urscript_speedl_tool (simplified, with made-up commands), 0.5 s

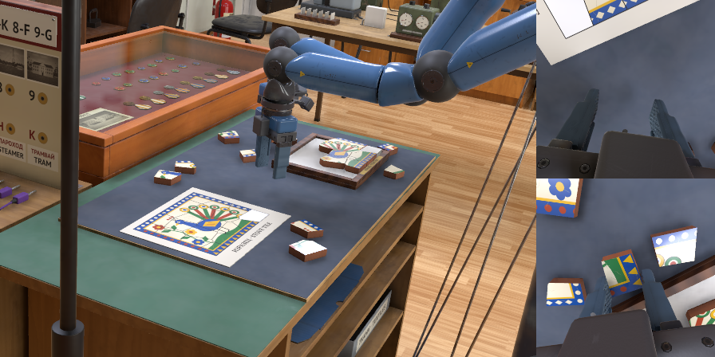R 81 628 1887, 0 100 0, 74 0 68, 38. L 69 612 1595, 0 100 0, -52 0 85, 61. Base. Camera 687, 4 37 93, 99 -10 0

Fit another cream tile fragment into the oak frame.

right: speedl(in_tool([-0.186, 0.006, -0.028, 0.00, 0.00, 1.06]), a=5)
right: rq_move(254)
left: speedl(in_tool([0.000, 0.000, 0.000, 0.00, 0.00, 0.00]), a=5)
left: rq_move(90)
set_base([0.000, 0.000, 0.000])
